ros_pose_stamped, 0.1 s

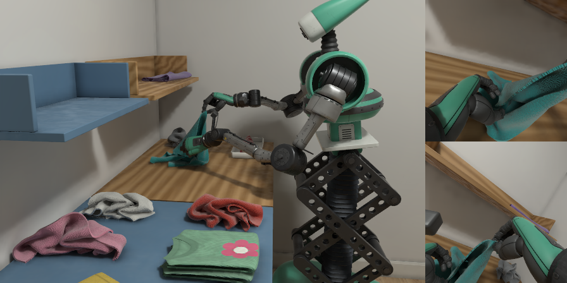R 540 -154 229, 71 -1 -70, 70 -13 70, 0, tips 11 45 122, 18 54 125, 1 52 124, -10 43 56, -22 41 51. L 586 -95 75, 19 -80 -57, -97 -23 0, 32, tips 15 -24 125, 24 -70 125, 6 -71 126, -10 -40 66, -22 -39 60. Base. Camera 243 1557 511, 15 -96 -23, -99 -15 0
right_pose: {position: {x: 0.5405, y: -0.1537, z: 0.2288}, orientation: {x: 0.697, y: 0.605, z: 0.286, w: 0.257}}
right_gripper: {position: 0.0000}
right_thumb: {thumb_x: 0.0108, thumb_y: 0.0446, thumb_z: 0.1218}
right_index: {index_x: 0.0175, index_y: 0.0540, index_z: 0.1250}
right_middle: {middle_x: 0.0013, middle_y: 0.0516, middle_z: 0.1236}
right_ring: {ring_x: -0.0102, ring_y: 0.0427, ring_z: 0.0562}
right_little: {little_x: -0.0219, little_y: 0.0414, little_z: 0.0509}
left_pose: {position: {x: 0.5858, y: -0.0949, z: 0.0748}, orientation: {x: 0.693, y: -0.552, z: 0.363, w: 0.287}}
left_gripper: {position: 0.0315}
left_thumb: {thumb_x: 0.0153, thumb_y: -0.0237, thumb_z: 0.1248}
left_index: {index_x: 0.0236, index_y: -0.0698, index_z: 0.1249}
left_middle: {middle_x: 0.0062, middle_y: -0.0707, middle_z: 0.1256}
left_ring: {ring_x: -0.0097, ring_y: -0.0400, ring_z: 0.0664}
left_little: {little_x: -0.0215, little_y: -0.0390, little_z: 0.0600}
base: {forward: 0.0000, left: 0.0000, turn_left: 0.000}

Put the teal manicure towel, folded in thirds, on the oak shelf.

right_pose: {position: {x: 0.5404, y: -0.1536, z: 0.2289}, orientation: {x: 0.696, y: 0.606, z: 0.286, w: 0.258}}
right_thumb: {thumb_x: 0.0192, thumb_y: 0.0710, thumb_z: 0.1073}
right_index: {index_x: 0.0194, index_y: 0.0367, index_z: 0.1174}
right_middle: {middle_x: 0.0046, middle_y: 0.0401, middle_z: 0.1168}
right_ring: {ring_x: -0.0104, ring_y: 0.0424, ring_z: 0.0562}
right_little: {little_x: -0.0215, little_y: 0.0414, little_z: 0.0508}
left_pose: {position: {x: 0.5892, y: -0.1025, z: 0.0714}, orientation: {x: 0.693, y: -0.552, z: 0.363, w: 0.287}}
left_gripper: {position: 0.0317}
left_thumb: {thumb_x: 0.0154, thumb_y: -0.0234, thumb_z: 0.1248}
left_middle: {middle_x: 0.0061, middle_y: -0.0708, middle_z: 0.1256}
left_ring: {ring_x: -0.0097, ring_y: -0.0400, ring_z: 0.0665}
left_little: {little_x: -0.0214, little_y: -0.0391, little_z: 0.0601}
base: {forward: 0.0001, left: 0.0000, turn_left: 0.000}
